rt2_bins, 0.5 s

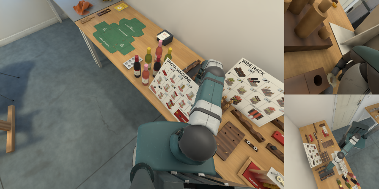R 518 -210 -1, 3 12 -99, -97 25 0, 11, tips 17 27 106, 18 63 107, 6 44 74. Base. Head 4 64. Camera 2 177 929, 44 3 -90, 6 -100 0

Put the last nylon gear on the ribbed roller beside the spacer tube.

0 128 128 139 128 128 128 255 128 131 128 129 125 127 128 128 125 128 128 128 128 128
